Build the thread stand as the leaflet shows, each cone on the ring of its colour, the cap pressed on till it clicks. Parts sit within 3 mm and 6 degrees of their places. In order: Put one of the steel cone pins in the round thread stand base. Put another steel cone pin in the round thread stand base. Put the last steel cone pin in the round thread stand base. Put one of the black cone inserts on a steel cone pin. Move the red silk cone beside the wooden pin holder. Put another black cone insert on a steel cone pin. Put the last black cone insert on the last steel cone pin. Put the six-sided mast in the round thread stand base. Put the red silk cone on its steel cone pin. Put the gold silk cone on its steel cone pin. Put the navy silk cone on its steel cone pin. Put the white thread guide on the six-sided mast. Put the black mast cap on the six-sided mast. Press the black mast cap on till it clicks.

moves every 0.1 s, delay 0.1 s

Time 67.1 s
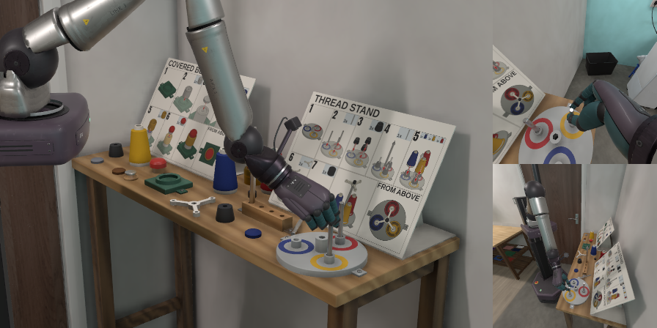C519 R541640583544582537564500423003t515532624i516556626m506544565r490541559l479539553e471516586

R484479500498494500500t500497500i499507499m500500507r500500504l500501504
R484482511497488501500t500502500r500500504
R486489524496482502500i500499500r500501503l500500503
R488497533495479502500m500500502r500500502
R490503539494476503500m500500502r500500502l500500502
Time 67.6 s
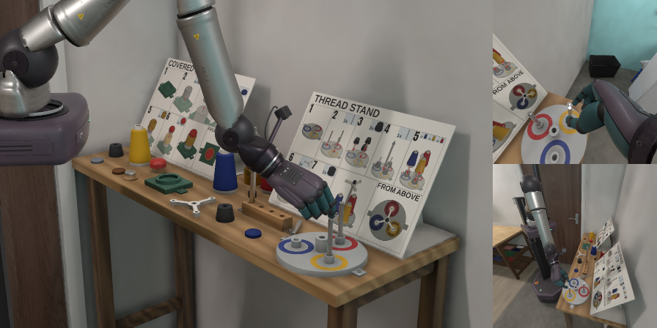C519 R536634584540583539571499429014t515527624i515567625m506544572r490541564l479539558e466510584

R490508541494476503500m500500502
R491511541494475503500
R491513542494475503500
R491513542494475502500
R491513542495476502500
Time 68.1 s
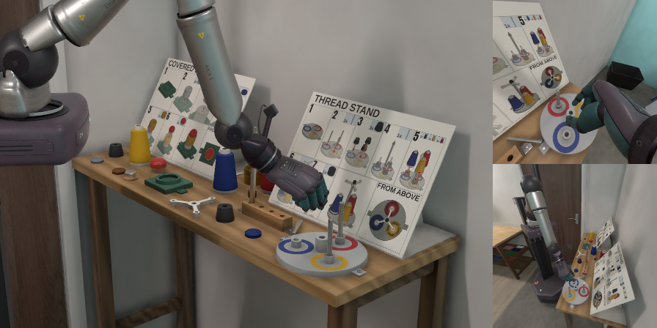C519 R532637600524588542589497455013t515527624i515567626m506543574r490541566l478539560e467511585

R490514542495476503500
R491515541494476503500
R492516539494477503500
R492519535495480502500
R493524527497485502500e512521508
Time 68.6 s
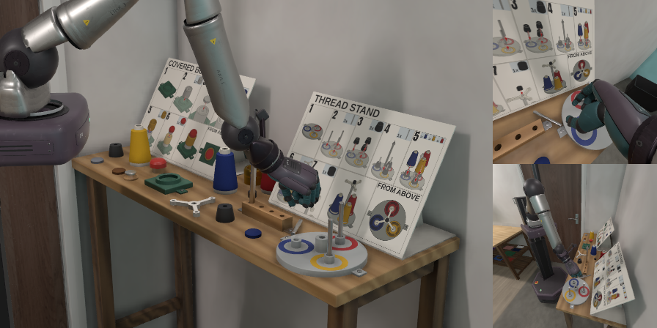C519 R529643616507591540599499486013t515527624i515567626m506543574r490541566l478539560e469515586

R495528518498490501500e513524507
R497529509e513526506
R498527504499497500500e512524504
R499519501e508517503
R499512500e505511502
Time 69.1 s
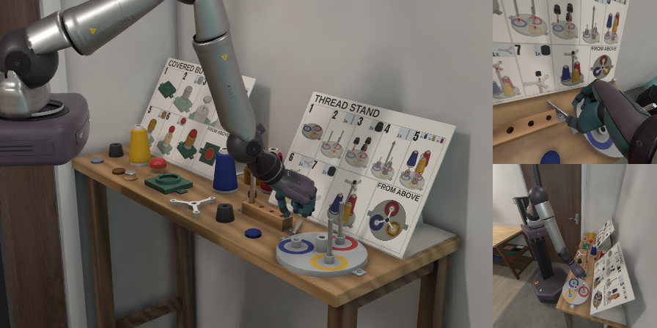C519 R527653623500593537600500500013t515527624i515567626m506543574r490541566l478539560e474523589

Re503507501
hold
hold
R499500499
hold
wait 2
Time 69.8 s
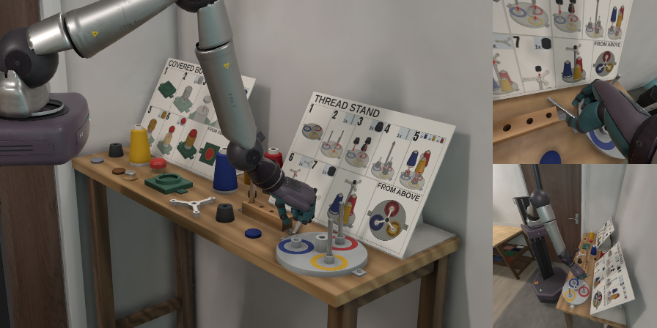C519 R527657623500593537600500501013t515527624i515567626m506543574r490541566l478539560e475526589

R499502499t500503499i500497499
R499505499t501507498i501493498m500500498r500500498l501500498
R499508499t500502500i500498500m500500501r500499500l501500500
R498510499t501504499i501496499m500500499r500500499l500500499
R498510499t500503499i500497499m500500497r500500497l500500497
R499509499t500499501i500500501m500500501r500500501l500500501
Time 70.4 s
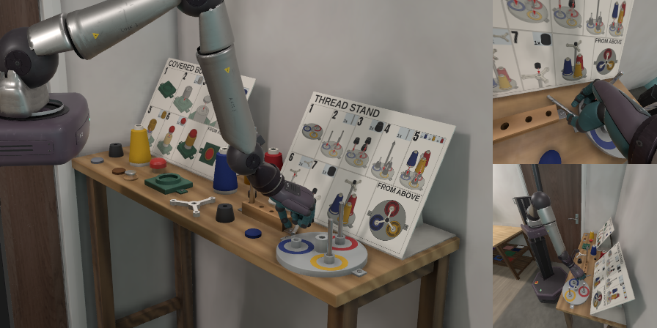C519 R527659623500593537600500501006t515532623i516562624m506543573r490540565l479539559e476528589

R499508499t500500501i500500501m500500501r500500501l500500501
R500507500t500503500i500497500m500500499r500501499l500500499
R499506500t500499500i499500500m500500501r500500501l500500501
R499504500
R499503499
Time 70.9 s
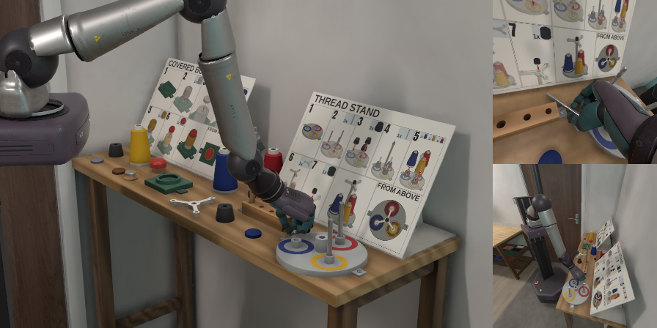C519 R527662623500593537600500501004t515533624i516561625m507543573r490540565l479539558e477531589

hold
hold
hold
hold
Rt500500501
hold
hold
hold
Rt499499500
R499500500
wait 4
Rt499498500
hold
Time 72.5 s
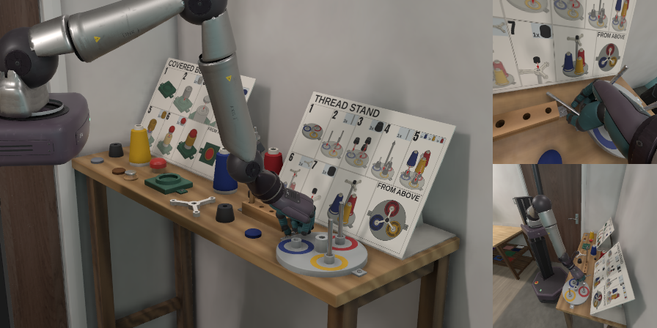C519 R527663623500593537600500501007t515531624i515562625m507543574r490540566l479539560e478532589

hold
Rt499498500
R499501500
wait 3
Rt500503500i501496500
Rt500504500
Ri501495500
Rt500504500i500495500
Rt500505500i500495500
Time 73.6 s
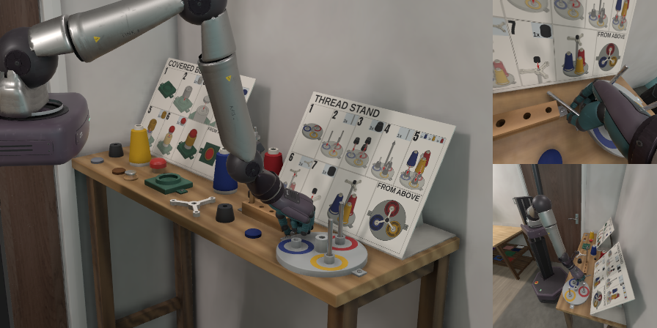C519 R527663623499593537600500501003t515532624i516558626m507543574r490540566l479539560e478532589

Ri500499500
Rt500504499i501497499
Rt500508497i501492497m500500498r500500498l500500498
Rt500509497i501491497m500500497r500500497l501500497
Rt500510497i501491497m500500497
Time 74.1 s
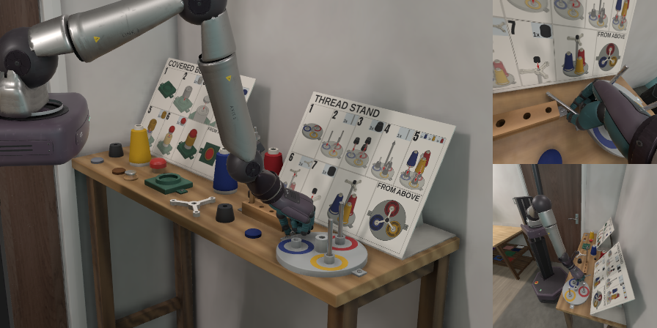C519 R527663623499593537600500501000t516534624i516555625m507543572r491540564l479539558e478532589

Rm500500497r500500497l501501497
Rm500500497r500500497
Rm500500497l500500498
Rm500500497r500500497l500500498
hold
Rt500506498m500500498l501499499
hold
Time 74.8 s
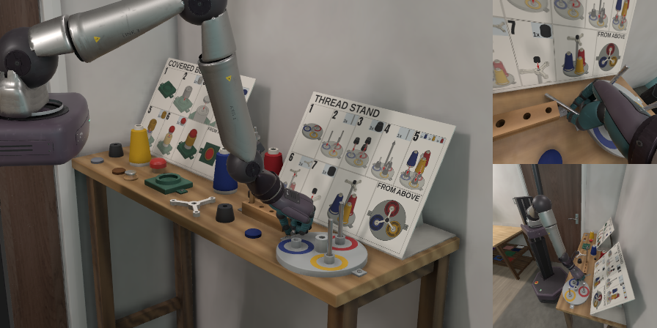C519 R527663623500593537600500501000t516534624i516555625m507543566r491540559l480539553e478532589

hold
hold
Rr499501499l501499501
Rt500505499
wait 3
Ri501493498
Rt500504499
hold
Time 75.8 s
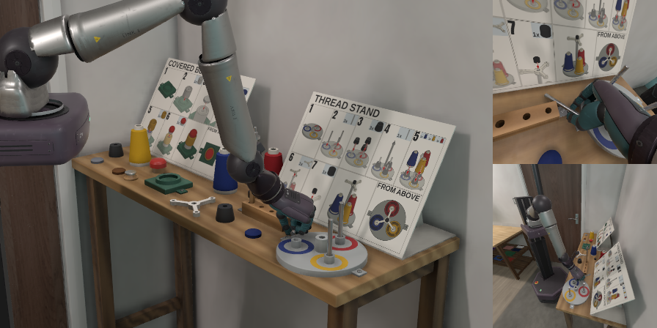C519 R527663623500593537600500501001t516533624i516554625m507543566r490540558l480538554e478532589

hold
R499498500
R499496500
R499494500
R499492500
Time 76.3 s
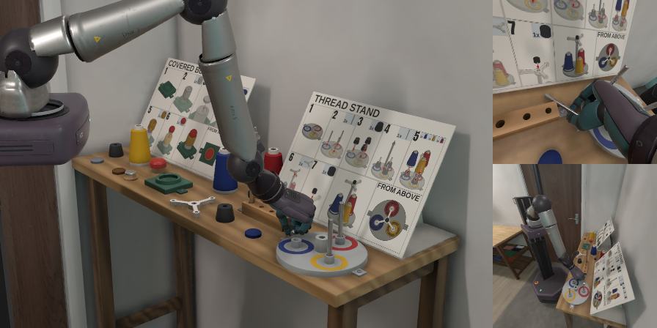C519 R527663623500593537600500501001t516533624i516554625m507543566r490540558l480538554e478532590

R499492499
R499491499
R500491499
R500490500
R499489500
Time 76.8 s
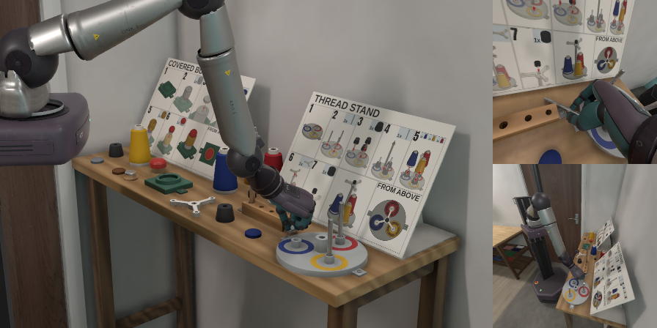C519 R527660623500593537600500501001t515533624i516554625m507543566r490540558l480538554e477529589

R499487499501500500500
R499485499
R499485499
R499486499
R499488500
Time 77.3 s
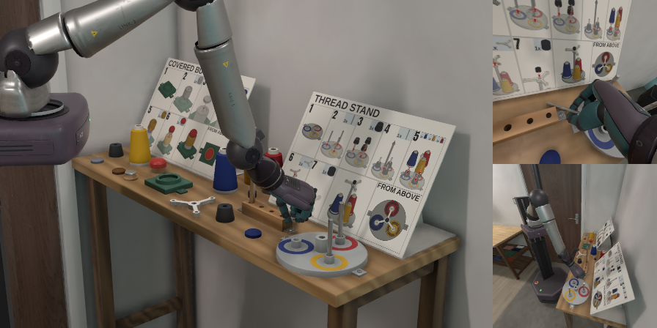C519 R527655623500593538600500501001t516533624i516554625m507543566r490540558l480538554e475525588

R499490500
R499493500
hold
hold
hold
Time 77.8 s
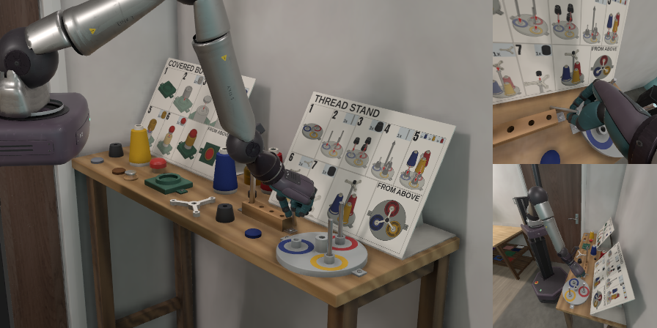C519 R527652623500593538600500500001t516533624i516553625m507543566r490540558l480538554e474522588

hold
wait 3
R500495503
R501491507
R503487511
R503487513
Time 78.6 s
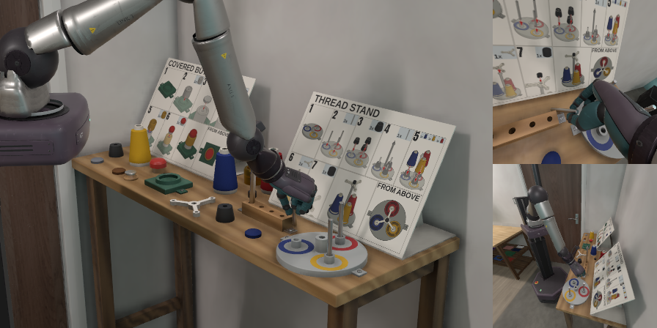C519 R527651624500593538600500500001t515533624i516553625m507543566r490540558l480538554e473522588

R503488514
R503488514
R503489515
R502488515
R502486513l500500501
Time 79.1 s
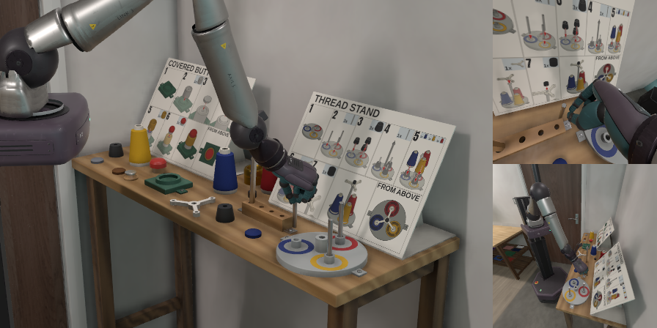C519 R529646630500593538600500501000t516536624i517549624m507543566r490540558l480538554e472518592

R501482511
R500478507
R499475503
R499473498500501500500
R499473494500503500500
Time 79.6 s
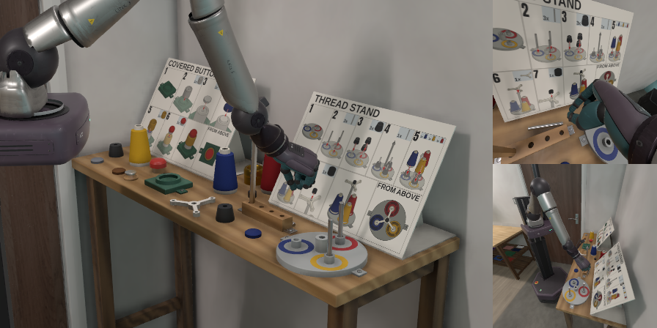C519 R529639634500593538600500500000t516536624i517549624m507543566r490541558l479538555e469513595

R498479488500507500500
R497485483501510499500
R497492480501513499500
R496495478501514499500
R496497477501514500500e493494516
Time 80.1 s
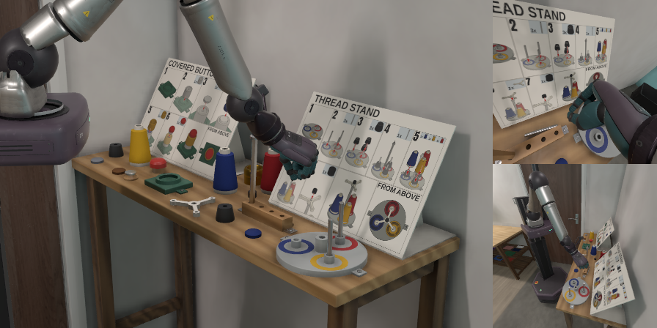C519 R529633629504592538599500490000t516536624i517549624m507543566r490541558l479538555e464507596

R496497476501514500500e494495515
R497497477501514500500e495496514
R496498477501514500500
R497497477501514499500
R496498477501514499500
